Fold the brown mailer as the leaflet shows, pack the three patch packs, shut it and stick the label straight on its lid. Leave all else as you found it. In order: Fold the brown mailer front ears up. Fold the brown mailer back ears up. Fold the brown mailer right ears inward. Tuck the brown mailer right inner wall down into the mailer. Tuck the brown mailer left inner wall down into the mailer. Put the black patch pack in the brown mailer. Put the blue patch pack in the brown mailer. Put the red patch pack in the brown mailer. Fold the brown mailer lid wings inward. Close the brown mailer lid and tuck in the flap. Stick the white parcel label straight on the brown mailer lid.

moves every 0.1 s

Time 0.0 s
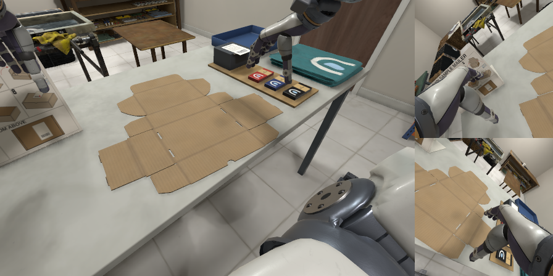C543 R540557374500600500435500576096t515488623i521606624m504606625r487607622l472604602e596491287 L416546346500600500565500424096t515512623i521394624m504394625r487393622l472396602e399531258 E460543

hold
R500498500 L500498500
R500493500e500493500 L500493500e500493500
R500486500e500485500 L500486500e500486500
R500479500e500479500 L500479500e500479500
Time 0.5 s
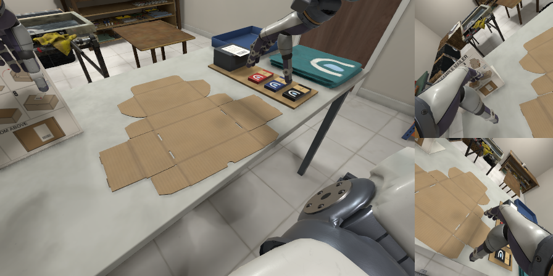C543 R540557374500600500435500576096t515488623i521606624m504606625r487607622l472604602e596491287 L416546346500600500565500424096t515512623i521394624m504394625r487393622l472396602e399531258 E460543

R500474500e500477499 L500474500e501476500
R500472500e500476499 L500472500e502474500
R500473500e500476499 L501474500e501475500
R500477500e500477500 L500477500e500477500
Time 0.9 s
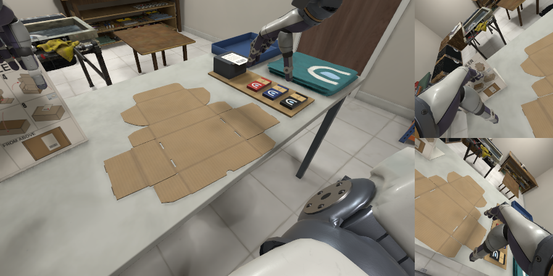C543 R540555374500600500435500576096t515488623i521606624m504606625r487607622l472604602e596491287 L416545346500600500565500424096t515512623i521394624m504394625r487393622l472396602e400530258 E460543

R500478500e500477500 L500478500e500478500
R500478500e500477500 L500478500e500478500
R500479500e500478500 L500479500e500478500
R500478500e500478500 L500478500e500478500
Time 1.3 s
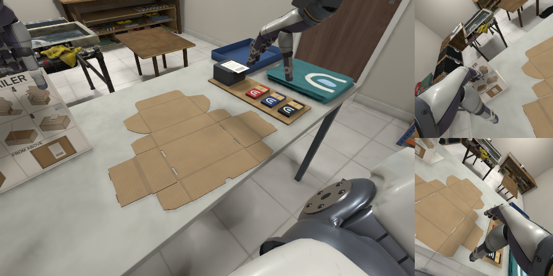C543 R540555374500600500435500576096t515488623i521606624m504606625r487607622l472604602e596491287 L416545346500600500565500424096t515512623i521394624m504394625r487393622l472396602e400530258 E460543

R500477500e500478500 L500477500e500477500
R500478500e500478500 L500478500e500478500
R500478500e500478500 L500478500e500478500
R500481500e500479501 L500480500e499480500
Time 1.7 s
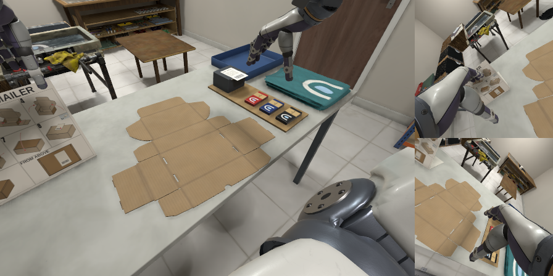C543 R540555374500600500435500576096t515488623i521606624m504606625r487607622l472604602e596491287 L416545346500600500565500424096t515512623i521394624m504394625r487393622l472396602e400530258 E460543

R500485500e501479502 L500484500e498482499
R500491500e501485502 L499491500e498488499
hold
hold
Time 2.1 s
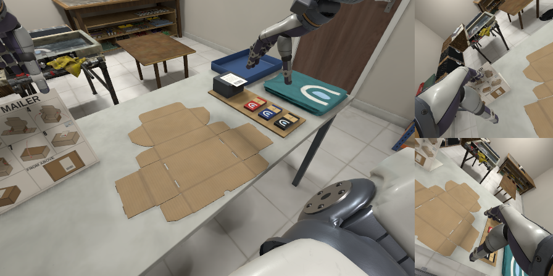C543 R540558374500600499435500576096t515488623i521606624m504606625r487607622l472604602e596491287 L416547346500600500565500424096t515512623i521394624m504394625r487393622l472396602e399531258 E460543

hold
hold
hold
hold
B500494500
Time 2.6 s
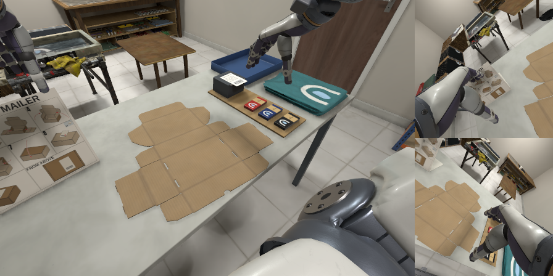C543 R540557374500600500435500576096t515488623i521606624m504606625r487607622l472604602e596491287 L416547346500600500565500424096t515512623i521394624m504394625r487393622l472396602e399531258 E460543

B500484500
B500472500
B500461500
B500451500
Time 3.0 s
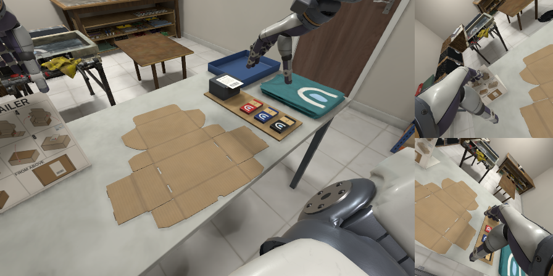C543 R540557374500600500435500576096t515488623i521606624m504606625r487607622l472604602e597491288 L416546346501600500565500424096t515512623i521394624m504394625r487393622l472396602e400531258 E460543

L503500502 B500443500
B500436500
B500433500
B500430499
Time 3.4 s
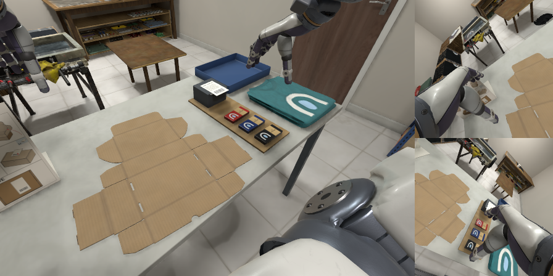C543 R540557374500600500435500576096t515488623i521606624m504606625r487607622l472604602e596491287 L416546346500600500565500424096t515512623i521394624m504394625r487393622l472396602e400531258 E460543

B500431499
B500432500
B500438500
B500443500
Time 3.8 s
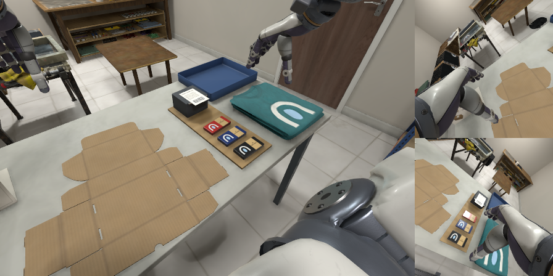C543 R540557374500600499435500576096t515488623i521606624m504606625r487607622l472604602e596491287 L416546346500600500565500424096t515512623i521394624m504394625r487393622l472396602e399531258 E460543

B500451500
B500461500
B500471500
B500482500
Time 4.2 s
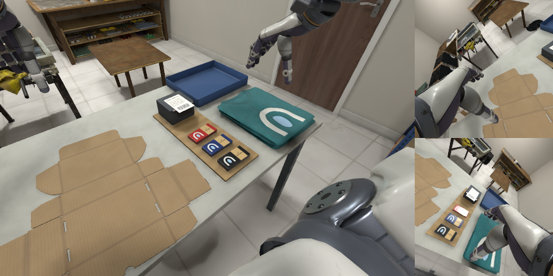C543 R540557374500600499435500576096t515488623i521606624m504606625r487607622l472604602e597491287 L416546346500600500565500424096t515512623i521394624m504394625r487393622l472396602e400531258 E460543

hold
hold
hold
hold
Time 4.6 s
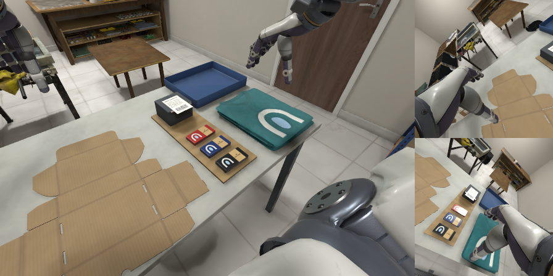C543 R540557374500600500435500576096t515488623i521606624m504606625r487607622l472604602e597491287 L416546346500600500565500424096t515512623i521394624m504394625r487393622l472396602e400531258 E460543

hold
hold
hold
hold
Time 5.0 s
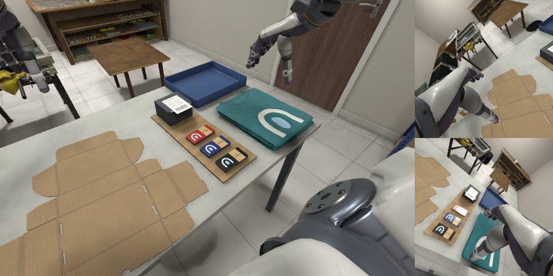C543 R540557374500600499435500576096t515488623i521606624m504606625r487607622l472604602e596491287 L416546346500600500565500424096t515512623i521394624m504394625r487393622l472396602e399531258 E460543

hold
E512501
E539504
E571507
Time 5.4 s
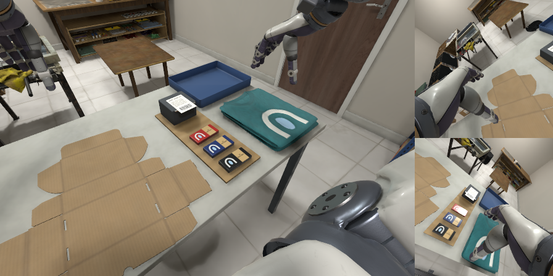C543 R546557372500600500439500579096t515488623i521606624m504606625r487607622l472604602e598491283 L421546350500600500561500421096t515512623i521394624m504394625r487393622l472396602e401531262 E462544

E594509
E598509
E579507
hold
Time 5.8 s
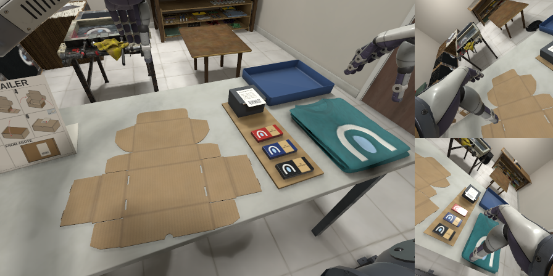C545 R591556349500600500468500595096t515488623i521606624m504606625r487607622l472604602e611490248 L465546370500600500532500405096t515512623i521394624m504394625r487393622l472396602e417530294 E481545

hold
hold
hold
hold
hold
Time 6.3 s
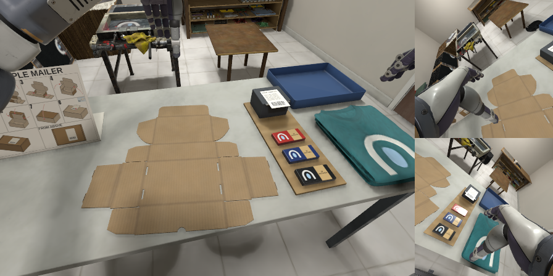C545 R604556338500600500480500598096t515488623i521606624m504606625r487607622l472604602e612490235 L482546373500600500521500402096t515512623i521394624m504394625r487393622l472396602e425530304 E488546

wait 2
R499501501501499501500
R496501503502498502500
R493502506504496504500e506505501
R490502508506494505500e508507502
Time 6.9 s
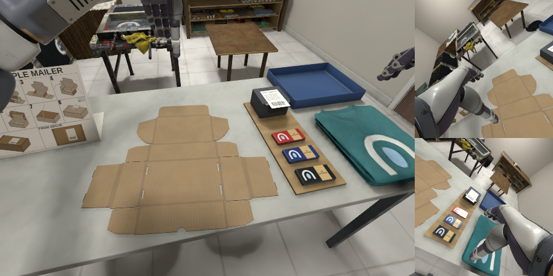C545 R602557340497600502477497597096t515488623i521606624m504606625r487607622l472604602e613492236 L482546373500600500521500402096t515512623i521394624m504394625r487393622l472396602e425530304 E488546

R487503510508493507500e512512502
R485503513511492508500e515516502
R484502516513492509500e518519504
R483501518515492510500e519522505
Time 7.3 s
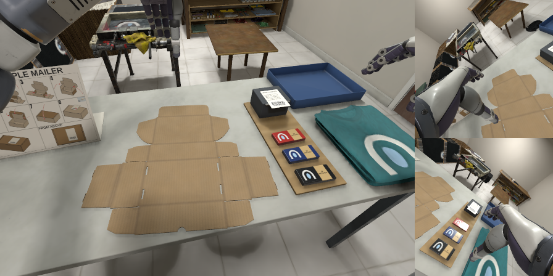C545 R596558345486598515468481593096t515488623i521606624m504606625r487607622l472604602e619497237 L482545373500600500521500402096t515512623i521394624m504394625r487393622l472396602e425530304 E488546

R482500520516493510500e521525506
R483500521517494510500e521528508
R484499523518497510500e522530510
R485501523518499509500e521533512
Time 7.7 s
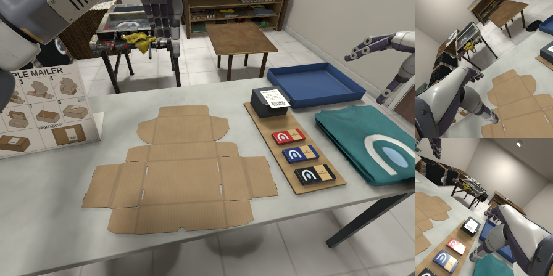C545 R589557354471589536465455582096t515488623i521606624m504606625r487607622l472604602e627508240 L482545373500600500521500402096t515512623i521394624m504394625r487393622l472396602e425530304 E488546

R487504524517502508500e521536514
R489508524514504506500e519539517
R489513524511506504500e517539519
R487518522508506503500e514541523
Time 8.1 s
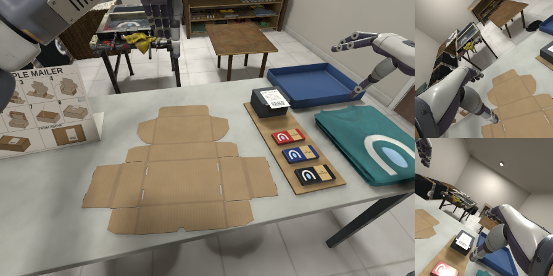C545 R583559365465577554474437573096t515488623i521606624m504606625r487607622l472604602e635523247 L482546373500600500521500402096t515512623i521394624m504394625r487393622l472396602e425530304 E488546

R484525519503506501500e512541524
R480530515499505498500e509540525
R474538510494503496500e506541528
R468541505491499494500e503539529
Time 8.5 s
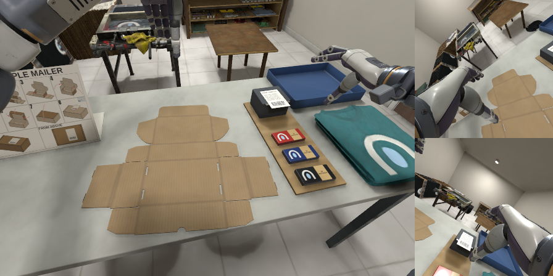C545 R576571371470577556478437575096t515488623i521606624m504606625r487607622l472604602e639539257 L482546373500600500521500402096t515512623i521394624m504394625r487393622l472396602e425530304 E488546

R462542498489494492500e499536531
R457542491487490489500
R453540484487486488500
R452536477487482488500
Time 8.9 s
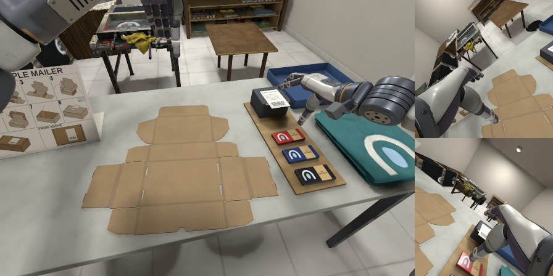C545 R559588368475589538462455580096t515488623i521606624m504606625r487607622l472604602e637553270 L482546373500600500521500402096t515512623i521394624m504394625r487393622l472396602e425530304 E488546

R454530472488478488500
R456524469489476488500e490519527
R460519467491474489500
R464514467493473490500
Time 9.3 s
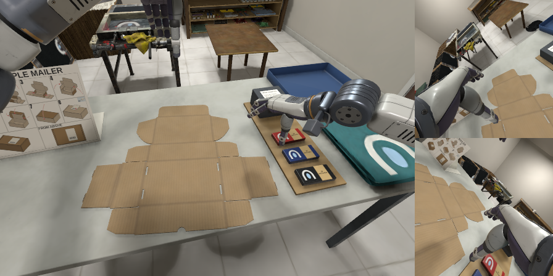C545 R541599355482597517431475568096t515488623i521606624m504606625r487607622l472604602e633561281 L482545373500600500521500402096t515512623i521394624m504394625r487393622l472396602e425530304 E488546

R470510467495474491500
R475506469496475493500
R479504472497477494500
R483502476498479496500
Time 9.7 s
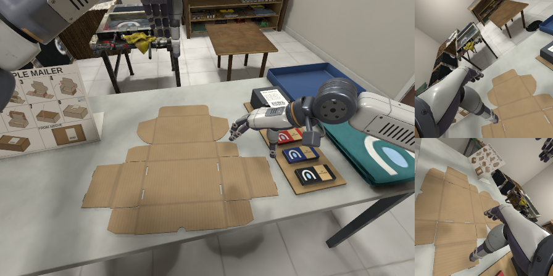C545 R531602342488599506410487541096t515488623i521606624m504606625r487607622l472604602e629566288 L482545373500600500521500402096t515512623i521394624m504394625r487393622l472396602e425530304 E488546

R487501479498482497500
R490500483499485498500e494500509
R493500487499489498500
R496500491499493499500
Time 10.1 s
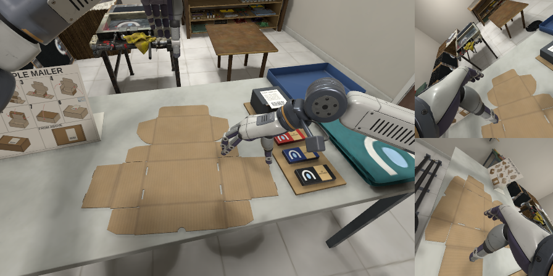C545 R527603334491600502403491520096t515488623i521606624m504606625r487607622l472604602e626567292 L482546373500600500521500402096t515512623i521394624m504394625r487393622l472396602e425530304 E488546

R498500496
R499500499500499500500
hold
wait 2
Li499500500m500507500r500502500
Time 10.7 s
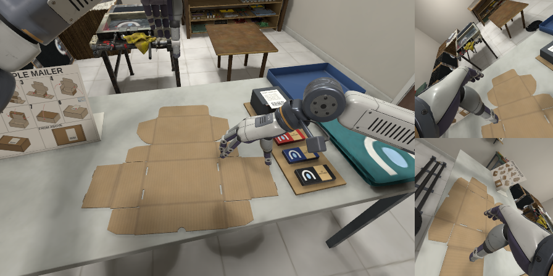C545 R526603333492600502402491518096t515488623i521606624m504606625r487607622l472604602e626567293 L482546373500600500521500402096t515512623i521394624m504394625r487393622l472396602e425530304 E488546

Li497500500m500533494r500520501l501508504
Li495500500m501556473r501552487l503537506
Li495500500m502552457r502563457l507561486
Lm502529460r502543447l506555457
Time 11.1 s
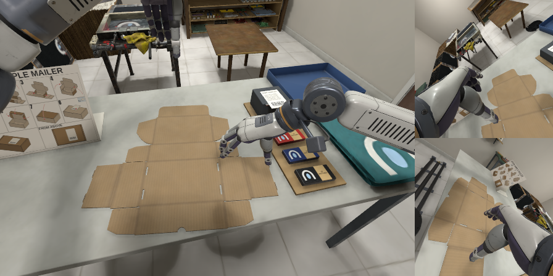C545 R526603333492600502402491518096t515488623i521606624m504606625r487607622l472604602e626567293 L482546373500600500521500402076t515512623i516395624m505448601r488445608l474434608e425530304 E488546

Lr502515460l505527453
Lm501502491r501501486
Lm500500494r500500498l500499491
Lm500500496r500500498
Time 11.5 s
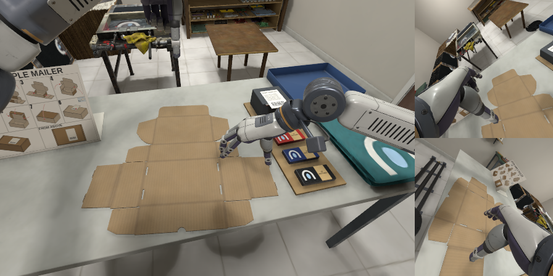C545 R526603333492600502402491518096t515488623i521606624m504606625r487607622l472604602e626567293 L482546373500600500521500402072t515512623i515395624m506457577r490460570l479461561e425530304 E488546

Rm500498500 Ll500500498
Ri498500500m500481499r500489501l500498501 Ll500500499
Ri496500500m500456485r500458494l502476507 Lr500500498
Ri495500500m502444462r502436467l506446496
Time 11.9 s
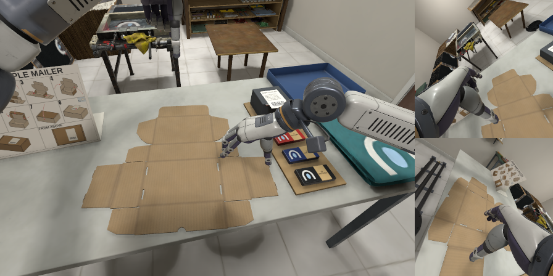C545 R526603333492600502402491518092t515488623i519606624m504585623r487591622l472598605e626567293 L482546373500600500521500402072t515512623i515395624m506456574r490460567l479461560e425530304 E488546

Rm502458456r503448447l507438468
Ri498500500m502481468r502477454l504461454
Rr501497475l502488462
Rm500499493r500500493
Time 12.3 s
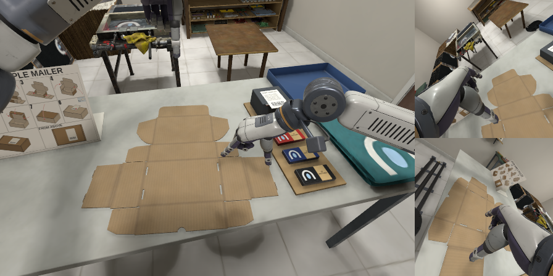C545 R526603333492600502402491518071t515488623i516605624m506544579r490541569l478538565e626567293 L482546373500600500521500402072t515512623i515395624m506456574r490460566l479461560e425530304 E488546

Rm500500495r500500498
Rr500500498l500500498
R500501500t500501500r500500499 L499502498500501500500
R500502499t500502501i500498501 L496505495500503500500t500498501i500501501
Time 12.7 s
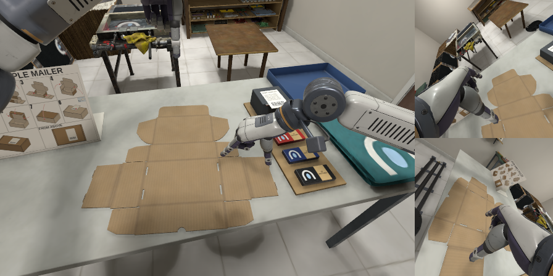C545 R526603333492600502402491518071t515488623i516605624m506544574r490540566l478539560e626567293 L482546373500600500520500402072t515512623i515395624m506456574r490460566l479461560e424530304 E488546

R500504498t500505501i500495501r500500499 L492510490500507500500
R500505497t500503501i500497501r500500499 L487514485501510499500t500497501i500503501
R500507497r500501500 L483520479501514499500t500493502i500505502m500500499l500500499
R501508496t500502500i499498500r500500501 L479524475501517499500t500497501i500502501m500500499l501500500
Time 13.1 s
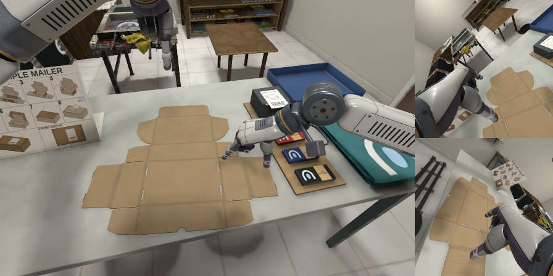C545 R526605332491600502402491518066t515492624i516602625m506544574r490540566l478539560e626568292 L477551367501600501507501400066t515509624i515399625m506456574r490460566l479461560e414536302 E488546

R501510495 L476528472501519499500t500495501i500504501
R501511495t500504500i500496500 L475530470501520499500t500500499i500501500m500500501
R501511495t500506501i500494501r500500499 L475530469500520500500t500494501i500505501m500501500r500500499
R501512495t500503500i500497500r500500499 L476530470500520500500t500501500i500496499m500500501r500499500
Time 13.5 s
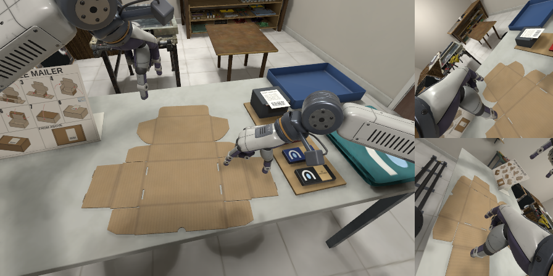C545 R527609330492600502402491518059t515496624i515597625m506544574r490540566l478539560e627568290 L468563356502600502480503402058t515504625i515406627m506457574r490460566l479461560e395548293 E488546

R501512494t500508501i500492501l501500499 L477529470501520499500t500499500i500497499r500499500
R501512494t500501500i500499500l501500500 L476529470501520499500t500498499i500496498r500500501e463525464
R501511495t500505501i500495501 L476528470501520499500t500498499e465521461
R501511495t501516500i501484500m500500497r500501498l500501498 L476529471500520499500t500497499i500502499
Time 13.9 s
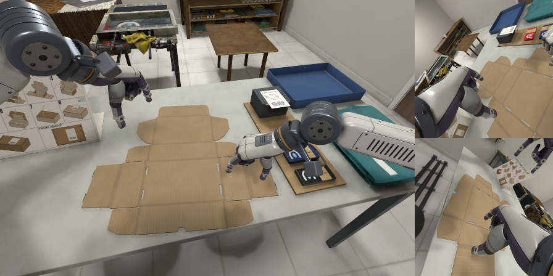C545 R527614328492600502402491518052t515501625i515592626m506544574r490540566l479539560e628569288 L458574344503600504454505411057t516502625i515403626m506456575r490460567l479461560e380558279 E488546

R501512495t500502499i500498499m501500500r500500501l500501500 L476530471500520499500i500503500r500500499
R501512495t500499499i500501497m500500501r500500501l500500501 L476530471501520499500t500490501i500510501m500500498r500500498l500500499
R501512495t499496495i499505494l500499501 L477533472501519500500t500496500i500503500m500500499r500500499l499500500
R501512494t500504498i500498500 L478538472501519500500t500493500i500505500
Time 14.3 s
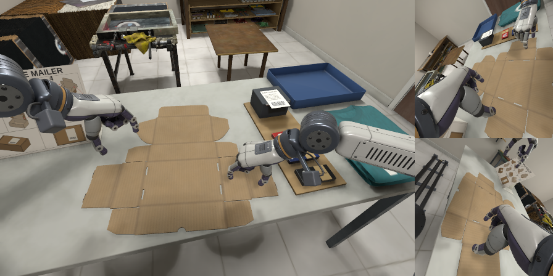C545 R527619326492600502402491518045t515505624i515587623m506544574r490540566l479539560e629569287 L449587332505600504432507427047t516495625i515411626m506456573r490460565l479461559e370566262 E488546

R501512494t500499499i500501499 L481540476501517499500t500483499i500516500m500500498r500500498l500500498
R501512495t500501496i500497493 L484541480500514499500t500500498i500503495m500500501r500500501l501500500
R501511495t500501493i500498492 L487539484500511500500t500501492i500501492
R501512495t500504491i500497492 L489540487500509500500i500495492l500500501
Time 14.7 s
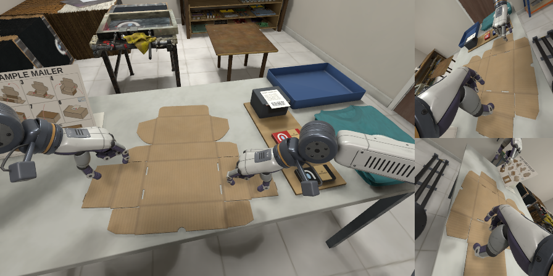C545 R528623324492600502402491518040t516508619i515583617m506544574r490540566l478539559e629570286 L442603323507600504418508443038t516490622i516417622m506457574r490460566l479461559e366571249 E488546

R501512495t499504492i500496493 L491539488501508500500t499501493i499500492
R501512495t500505492i500495493 L491539489500507500500t500496491i500503493
R501510495t501505493i501496494 L491538489500507500500t500494491i500504492
R501510495t500506499i500496500m500500499r500500499 L491537490500507500500t501493492i501504494e498504488
